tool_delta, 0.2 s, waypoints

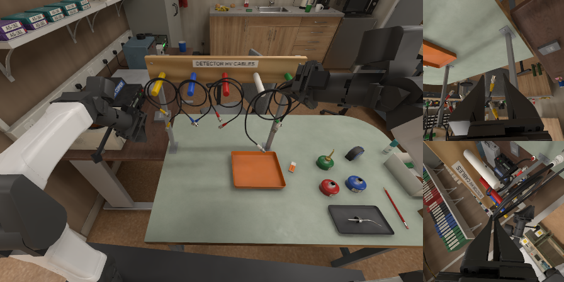R 186 239 411, -71 29 64, -28 73 -63, 4. L -253 451 447, 37 75 54, -83 2 55, 30. Head 5 46. Camera 1508, 0 72 70, 100 0 0

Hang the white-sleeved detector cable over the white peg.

R502496504500500500496 L500500500
